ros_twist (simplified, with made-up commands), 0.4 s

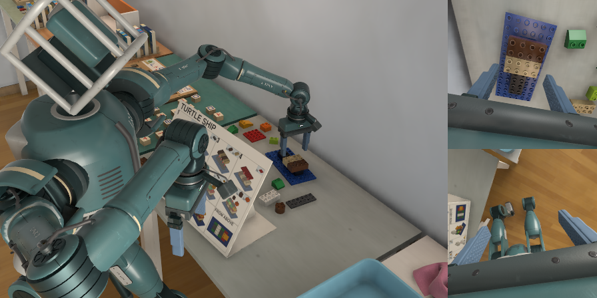R 330 -124 1112, 0 0 -100, 0 -100 0, 110. L 420 601 843, 1 0 -100, -76 -65 0, 72. Base. Camera 602 -789 1795, -24 79 -57, 95 30 1

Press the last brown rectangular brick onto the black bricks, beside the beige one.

right_twist: {linear: {x: 0.000, y: 0.000, z: 0.000}, angular: {x: 0.00, y: 0.00, z: 0.00}}
right_gripper: {position: 0.110}
left_twist: {linear: {x: 0.001, y: 0.002, z: 0.007}, angular: {x: 0.00, y: 0.00, z: 0.00}}
left_gripper: {position: 0.072}
cmd_vel: {linear: {x: 0.000, y: 0.000}, angular: {z: 0.000}}
